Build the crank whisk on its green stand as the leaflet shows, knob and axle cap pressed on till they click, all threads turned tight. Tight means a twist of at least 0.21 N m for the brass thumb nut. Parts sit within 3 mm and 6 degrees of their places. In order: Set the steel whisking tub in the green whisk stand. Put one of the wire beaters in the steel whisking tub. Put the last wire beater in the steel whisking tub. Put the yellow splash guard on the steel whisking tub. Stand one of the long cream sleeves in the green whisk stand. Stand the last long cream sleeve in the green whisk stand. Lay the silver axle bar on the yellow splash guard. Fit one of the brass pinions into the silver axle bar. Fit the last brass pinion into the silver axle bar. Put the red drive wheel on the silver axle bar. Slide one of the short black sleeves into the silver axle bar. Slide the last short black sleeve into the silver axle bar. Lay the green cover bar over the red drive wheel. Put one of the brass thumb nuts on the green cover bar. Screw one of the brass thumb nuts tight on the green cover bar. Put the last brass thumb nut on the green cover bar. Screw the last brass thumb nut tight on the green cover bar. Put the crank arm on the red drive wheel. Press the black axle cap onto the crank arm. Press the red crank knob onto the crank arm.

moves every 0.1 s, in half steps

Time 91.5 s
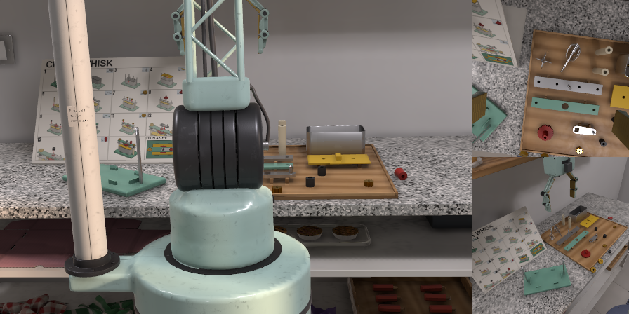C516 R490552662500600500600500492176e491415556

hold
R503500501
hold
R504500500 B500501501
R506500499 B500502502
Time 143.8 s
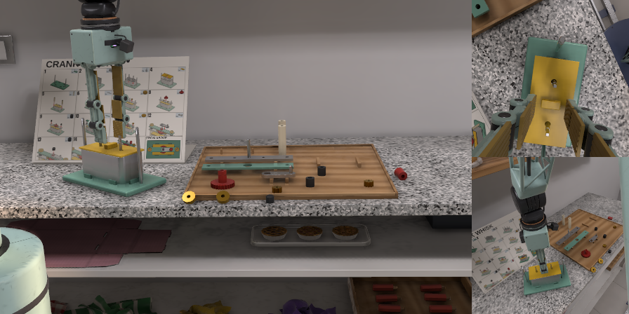C516 R423590637501600500438500421046e394418566

R549440519493486492500
R575456529492480489500
R595476537491476484500
R605498538492476482500
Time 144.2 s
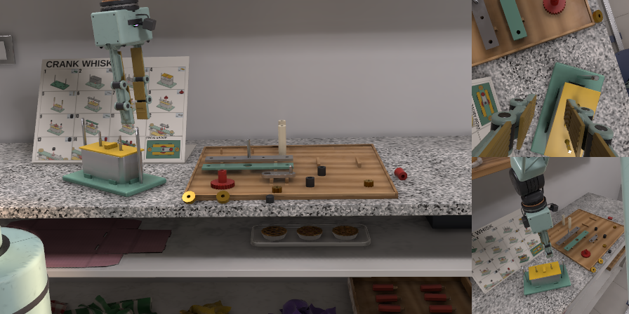C516 R437582643507600496449500414046e396418567

R606508540494476481500
R606514540497476481500
R608514539498476480500
R607514537497478479500
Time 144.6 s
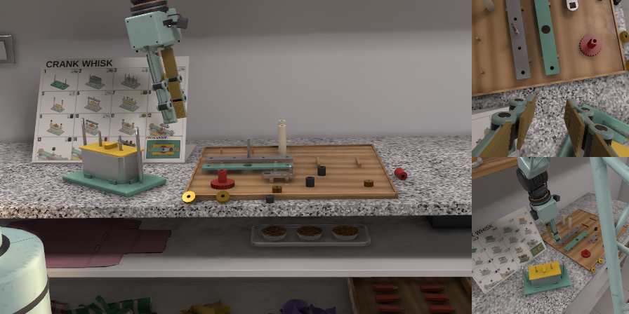C516 R462585652520598495467502406046e404423577

R606514540497478479500
R607514542499476478500
R607514537499476478500
R608514539499476478500
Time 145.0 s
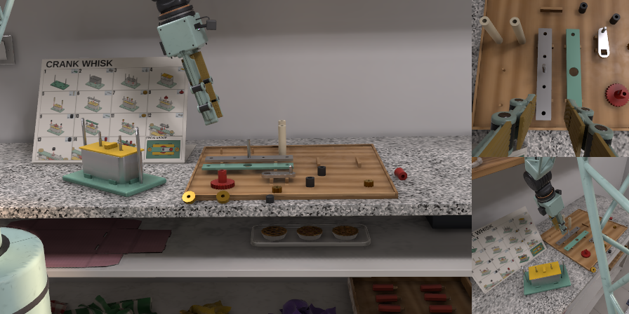C516 R485588661531595497483502401046e413429585

R606514540499476478500
R605514538499478478500
R606514540500478479500
R601512538498478480500
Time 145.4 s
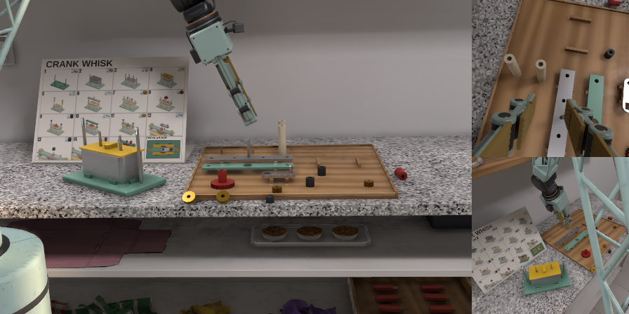C516 R507591669542591501500501400046e422436593

R591510532499480482500
R567508527500484484500
R546504518502488487500
R524502510
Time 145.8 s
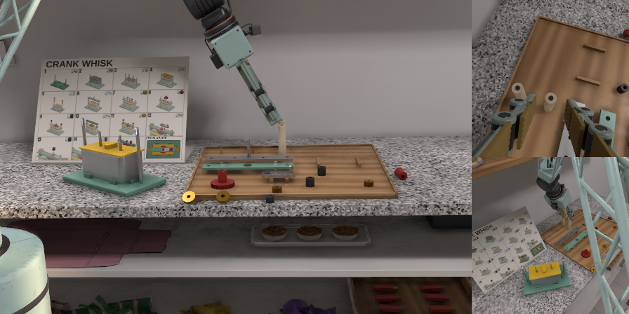C516 R520592674548588505510500401046e429441597

R510502501502498495500
hold
hold
R504510500501498497494
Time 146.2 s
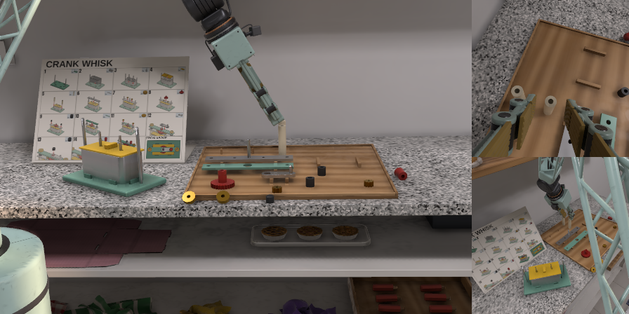C516 R521592674550587505510500401046e429441597

R512520500
R516528500500500500500
R514526501
R513522502
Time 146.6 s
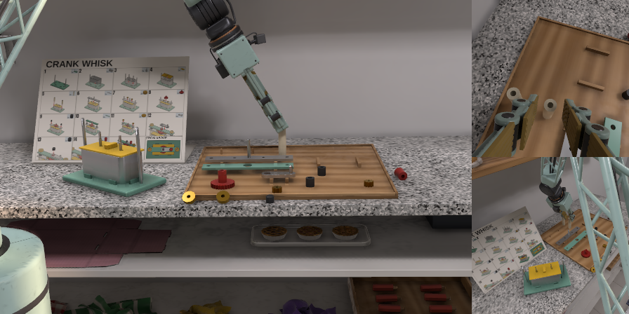C516 R524598674550587505511500401040e432444599

R510518501
R507512501
hold
hold
hold
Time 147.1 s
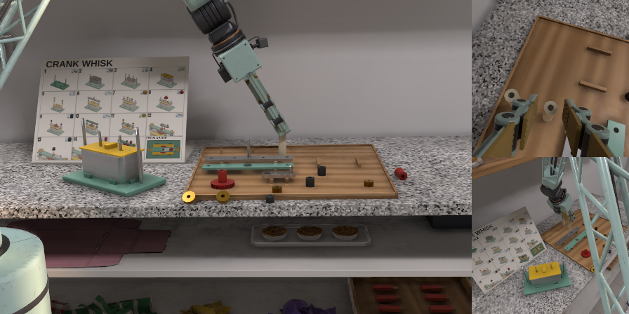C516 R525600675550586505511500401040e434446600

R500500500500500500460
hold
hold
hold
hold
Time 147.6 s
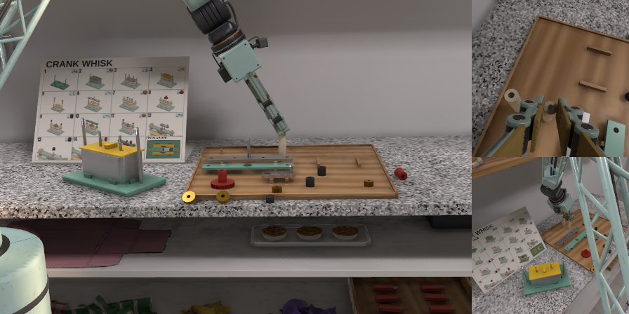C516 R525600675550586505511500401019e434446600

hold
hold
hold
R500488500
R500474500
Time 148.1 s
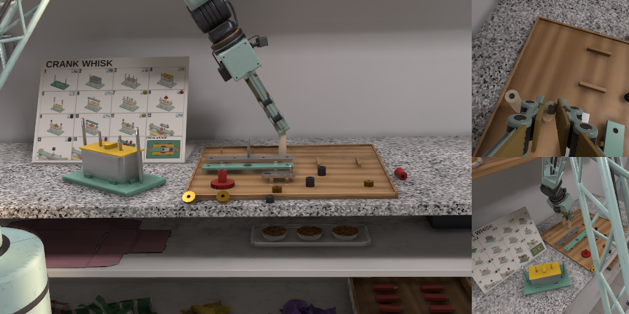C516 R525598675550586505511500401018e433445600

R497466499
R489468497
R465476494500504500500
R435480490500508500500
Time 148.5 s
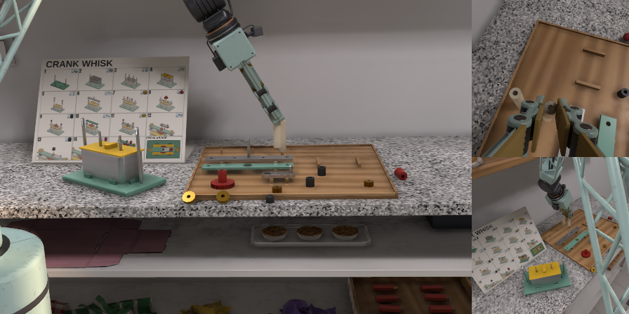C516 R520592674550586505509501400018e430441597

R410484486499510498500
R398482481497510499500
R393480479496512502500
R393478476496512505500
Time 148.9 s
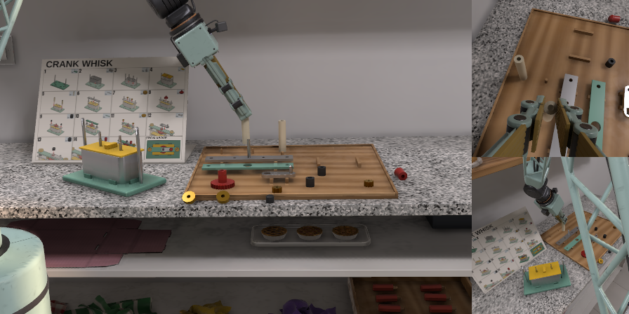C516 R498588670552585502502501400018e416435593

R397472470496512505500
R401464465497512504500
R404460462498512505500
R406458458497512504500
